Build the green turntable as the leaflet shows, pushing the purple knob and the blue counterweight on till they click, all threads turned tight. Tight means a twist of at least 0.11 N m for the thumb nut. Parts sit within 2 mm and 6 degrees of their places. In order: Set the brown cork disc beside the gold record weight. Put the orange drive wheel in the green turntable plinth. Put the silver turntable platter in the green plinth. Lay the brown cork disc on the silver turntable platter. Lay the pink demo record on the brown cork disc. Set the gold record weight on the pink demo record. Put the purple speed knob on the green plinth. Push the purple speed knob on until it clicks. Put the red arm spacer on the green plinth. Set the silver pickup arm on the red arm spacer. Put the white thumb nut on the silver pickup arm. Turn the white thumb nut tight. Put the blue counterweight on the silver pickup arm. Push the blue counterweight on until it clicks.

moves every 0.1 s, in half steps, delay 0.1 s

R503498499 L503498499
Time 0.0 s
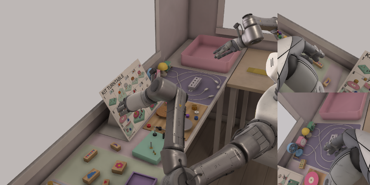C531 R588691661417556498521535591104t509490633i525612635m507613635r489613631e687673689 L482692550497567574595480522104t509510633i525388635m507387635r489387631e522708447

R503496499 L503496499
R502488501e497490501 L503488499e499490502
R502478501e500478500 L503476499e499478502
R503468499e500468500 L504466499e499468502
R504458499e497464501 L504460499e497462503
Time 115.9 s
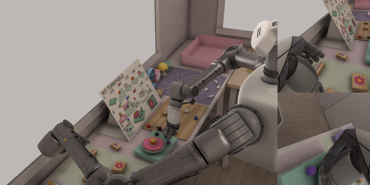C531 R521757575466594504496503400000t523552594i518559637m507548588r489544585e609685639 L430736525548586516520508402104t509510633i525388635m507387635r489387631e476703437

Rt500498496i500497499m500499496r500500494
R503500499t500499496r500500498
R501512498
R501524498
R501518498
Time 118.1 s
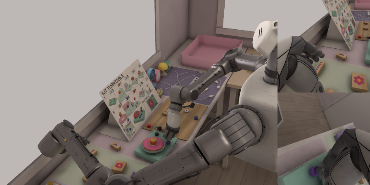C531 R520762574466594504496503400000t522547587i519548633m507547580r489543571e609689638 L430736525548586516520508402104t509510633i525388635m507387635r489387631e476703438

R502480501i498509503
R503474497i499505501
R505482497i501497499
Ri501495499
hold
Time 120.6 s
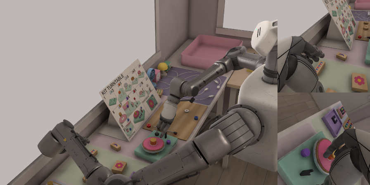C531 R515756586469594513468502405039t513514634i517591636m507547580r489543571e613687640 L430736525548586516520508402104t509510633i525388635m507387635r489387631e476703437

R482506538501526503500t501508500i499490500
R482508538499526502500t501507500i500490500
R480508538499526502500t501505500i500495500
R479506540502526501500t500501500i500496500
R481508540502526501500
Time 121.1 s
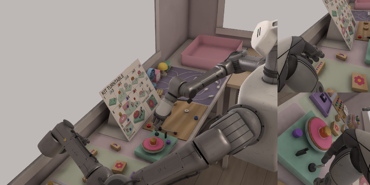C531 R509758597472594520446501416019t515526634i516576636m507547580r489543571e616692638 L430736525548586516520508402104t509510633i525388635m507387635r489387631e476703437

R481508542501526503500t500504499i501492499m500500499r500500499
R479510540501526503500t501511498i502488497m500500496r500500497
R479510540501526503500t500501500i499501500m500501500r500500501
R479512540501526503500r500500501
R479514540501526503500i499507501
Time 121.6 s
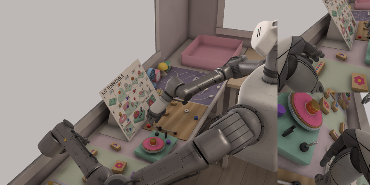C531 R503760609477594526427502432008t516532633i518567634m507547578r489543570e615699636 L430736525548586516520508402104t509510633i525388635m507387635r489387631e476703437

R480512538501524503500m500500501
R483510535500522500500
R487510527500518500500
R491508522501512503500
R493506515501506503500
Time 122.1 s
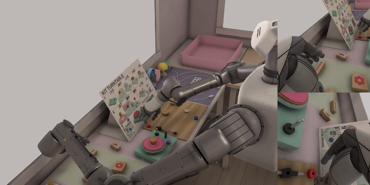C531 R498764619483594530414501449017t515528634i517574635m507547580r489543571e613704632 L430736525548586516520507402104t509510633i525388635m507387635r489387631e476703437

hold
R501498503
hold
hold
R501516496
R500534492501502503500
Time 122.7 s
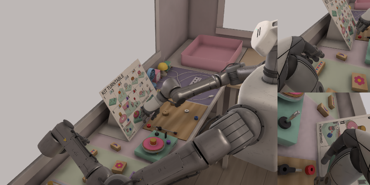C531 R497765621483594531413501451017t515528634i517574635m507547580r489543571e612706632 L430736525548586516520508402104t509510633i525388635m507387635r489387631e476703437

R500536494
R501526496
R503512499
hold
hold
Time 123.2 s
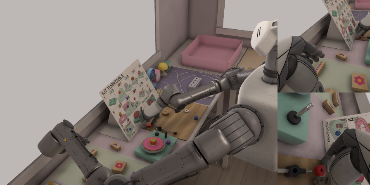C531 R496772620483593532412500452017t515528634i517574635m507547580r489543571e612710629 L430736525548586516520508402104t509510633i525388635m507387635r489387631e476703437

Rt500502500
Rt501505500i500497500
hold
Rt501504500i500497500
Rt501503500i500496500
Rt500503500
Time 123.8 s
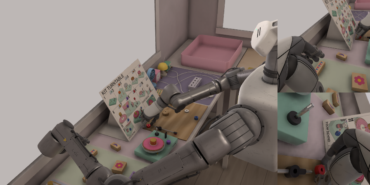C531 R496772620483593532412500452011t516533634i516573635m507547580r489543571e612711629 L430736525548586516520508402104t509510633i525388635m507387635r489387631e476703437

Rt500503500i500495500
Rt501503500i501494500
Rt501503500i501493499
Rt500499500i501494499
Rt500503499i501493498m500500499
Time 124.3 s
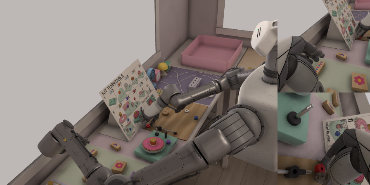C531 R496772620482593532412500452007t516536634i516571636m507547580r489543571e612711629 L430736525548586516520508402104t509510633i525388635m507387635r489387631e476703437

Rt501508497i502489497m500500497r500500497
R504500501t501512496i502487496m500500496
R504490501t501511497r500500497
R505476497t501510497m500500497r500500497
R507456485t501507498i501492498m500500497r500500497
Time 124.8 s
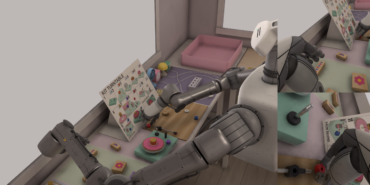C531 R497771620483593532412500452006t516536634i517569635m507547576r489543568e612710629 L430736525548586516520508402104t509510633i525388635m507387635r489387631e476703437

R514444469t500504499i500495499m500500497r500500497
R522438444m500500497r500501497
R530440423t501506499i501494499m500500497
R534448416t501507498i501492498e501498503
R534460418t501509498i501491498m500501498r500501498e496502499
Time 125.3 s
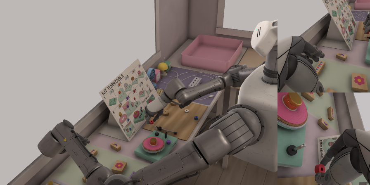C531 R502756606482593532412500452007t516536634i516569636m507548571r489544563e615708631 L430736525548586516520508402104t509510633i525388635m507387635r489387631e476703437

R527478433499498497500t501510497i501490497m500501498e494512492
R519494452t501511497i502489497m500501498r500501498e495516490
R510502474t501509497i501490497m500500498r500501499e496510492
R504500493500500500500t501506498i501494498e497502497
R502498501t501505499i501495499m500499501r500500501e497498501
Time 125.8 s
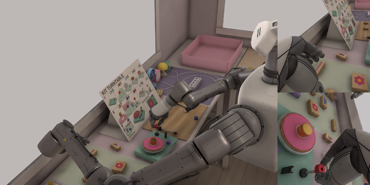C531 R507753593483593531413500451007t516536634i516569636m507549568r489546561e615711629 L430736525548586516520508402104t509510633i525388635m507387635r489387631e476703437

Rm500499503r500499502
Rr500499502
R504502501
R506508502
R505510504
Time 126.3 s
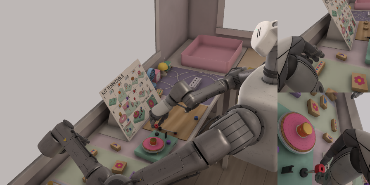C531 R507754593483593532413500451007t516536634i517569636m507547571r489545563e615711629 L430736525548586516520508402104t509510633i525388635m507387635r489387631e476703437

R504510501
R502510501
R502510501
R503510499
R503510499
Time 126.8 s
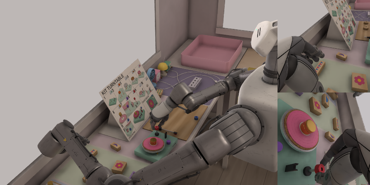C531 R507757594483593531413500451007t516536634i517569636m507547571r489545563e616712629 L430736525548586516520508402104t509510633i525388635m507387635r489387631e476703437

R502510501
R502510501
R502510501
R503510499
R503510499
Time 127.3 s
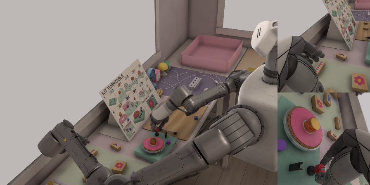C531 R507760594483593531413500451007t516536634i517569636m507547571r489545563e616714628 L430736525548586516520508402104t509510633i525388635m507387635r489387631e476703437

R502510501
R502510501
R503510499
R503510499
R502508501
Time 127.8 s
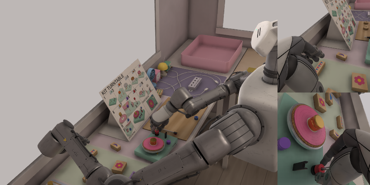C531 R507763593483593531413501451007t516536634i517569636m507547571r489545563e617715627 L430736525548586516520508402104t509510633i525388635m507387635r489387631e476703437

R502504501
hold
Rt502507498r500500501
Rt502508498i500493498r500501500
Rt501506498i500495498r500500499
Rt500501500i500499500r500500499
Rt500499500i500501500
Rt500499500
Rt500499500i500501500
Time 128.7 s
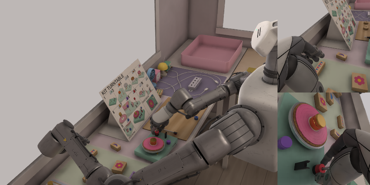C531 R507764594483593532413500451008t516535634i516570636m507548571r489545563e617716626 L430736525548586516520508402104t509510633i525388635m507387635r489387631e476703437

Rt500499500i500501500
Rt499497500i500503500
Rt499496500i500504500
Rt499496500i500502500m500500502r500499503
Rm500499506r500499505
R503492499i500499500m499500506r500499506
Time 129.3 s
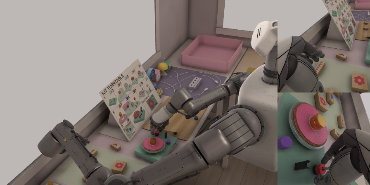C531 R507764594483593531413500451015t515530634i516574636m507547572r489545564e617716626 L430736525548586516520508402104t509510633i525388635m507387635r489387631e476703437

R503468499t500499500m499500506r500499505
R501448503499496502500t500502500i500497500r500499504
R505448512500486500500i500497499
R510460522500474500500t501507498i501493498m500500499r500500499
R512478529498466499500t500501500i500499500m500500501r500500501
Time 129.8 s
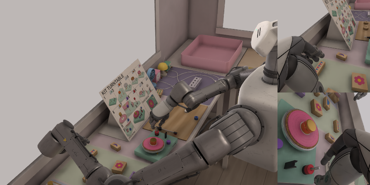C531 R507754595480593530416500445012t515531634i517571635m507547579r489543571e617710630 L430736525548586516520508402104t509510633i525388635m507387635r489387631e476703437

R513492533498464499500t500503499i500496499m500500501r500500499
R512502537498464499500t500506499i500493499m500500498r500501497
R512506537498466499500t500498501i500501501m500500501r500500501
R512512537498466499500t500499500i500501500m500500501r500500501
R512516537498464499500t499495501i499504501r500500502
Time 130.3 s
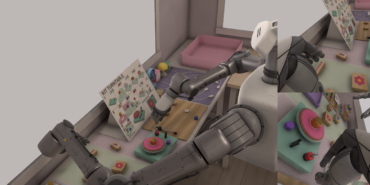C531 R510754604472594521439500421006t516535634i517567635m507547579r489543570e620692639 L430736525548586516520508402104t509510633i525388635m507387635r489387631e476703437

R512520537501466498500
R509522532501470498500
R507524523498476499500
R508522515498484499500
R504512508
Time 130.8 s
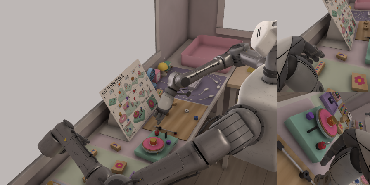C531 R512761612467594512463499407011t515531634i516570636m507547580r489544571e617683641 L430736525548586516520507402104t509510633i525388635m507387635r489387631e476703437

hold
hold
R503502499
R503526499
R504548499503500499500e484524491
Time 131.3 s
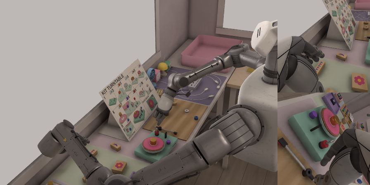C531 R512762613468594512464499407011t515531634i516570636m507547580r489544571e616685641 L430736525548586516520508402104t509510633i525388635m507387635r489387631e476703437

R504550499e484522491
R501536498
R503518499
R503504499
hold
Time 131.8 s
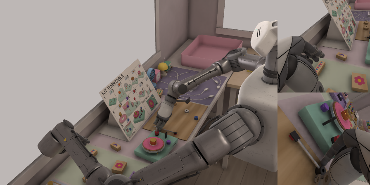C531 R512772612468594513464500407011t515531634i516570636m507547580r489544571e614689639 L430736525548586516520508402104t509510633i525388635m507387635r489387631e476703437

Rt500502500i500498500
Rt501505500i501495500
Rt501505500i501495500
Rt501505500i501494500
Rt501504500i501493499
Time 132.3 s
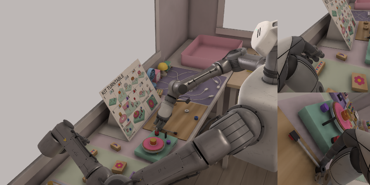C531 R512772612468594513464500407006t516535634i517568636m507547580r489544571e614689639 L430736525548586516520508402104t509510633i525388635m507387635r489387631e476703437

Rt500504499i501493498
Rt501512496i502485495m500500497r500500498
Rt502520492i504478491r500500497
R504498501t502521492i504477491m500500496r500500497
R504490501t502521492i504476491m500500497r500500497
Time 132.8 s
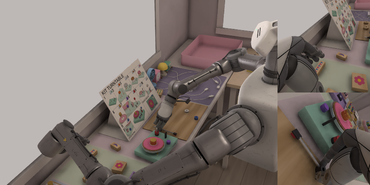C531 R512772612468594513464500407002t516538634i517565636m507547577r489544569e614690639 L430736525548586516520508402104t509510633i525388635m507387635r489387631e476703437

R503476499t501518494i503480493m500500497r500500497
R499456491t501512497i502487496m500500497r500500497
R496440480500502500500t501510497i502489496m500500497r500501497
R493428462500504500500t501510497i502489497m500500497r500501497
R489422446500504500500t501511497m500500497r500501497
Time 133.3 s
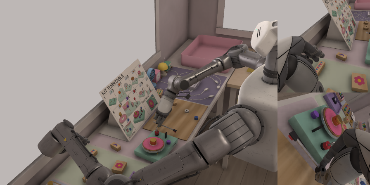C531 R511762610468594513463501407004t516536634i517565636m507547573r489544564e615685641 L430736525548586516520507402104t509510633i525388635m507387635r489387631e476703437

R485432433500506500500t501511497m500500497r500501497
R485454428500506500500
R488488444498504499500t501511497m500501498r500501499
R493514469
R500516485499502502500t501510497
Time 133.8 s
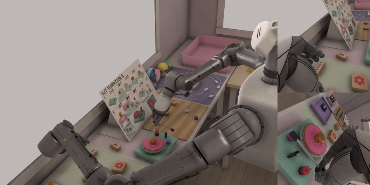C531 R507751594470594515459501409004t516537634i517565636m507548569r489546560e611682641 L430736525548586516520508402104t509510633i525388635m507387635r489387631e476703437

R503506497t501510497m500501499
Rt501510497
R503498499t501511497
hold
R502498501498498499500
R502498501494498498500
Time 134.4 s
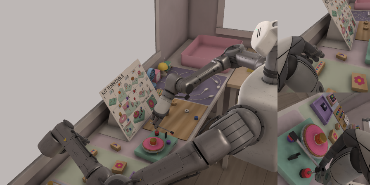C531 R507753593469594515458501409005t516537634i517565636m507549568r489546560e611685640 L430736525548586516520508402104t509510633i525388635m507387635r489387631e476703437

R502498501494498498500
R501500503495498496500
R501500503495498496500
R502498501494498498500e492494500
R502498501496498499500e492494500
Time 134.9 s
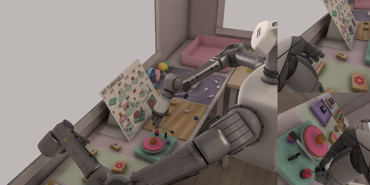C531 R507753593471595510460497408005t516537634i517565636m507549568r489546560e610683640 L430736525548586516520508402104t509510633i525388635m507387635r489387631e476703437

R502500501497498497500e490496499
R502504501497498497500
R502506501496500499500
R502508501
R502510501
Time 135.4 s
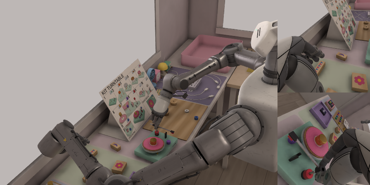C531 R507754593473596506461494408005t516537634i517565636m507549568r489546560e609683640 L430736525548586516520508402104t509510633i525388635m507387635r489387631e476703437

R503510499t501511497
R503510499t501511497
R503510499t501511497
R503510499
R503510499
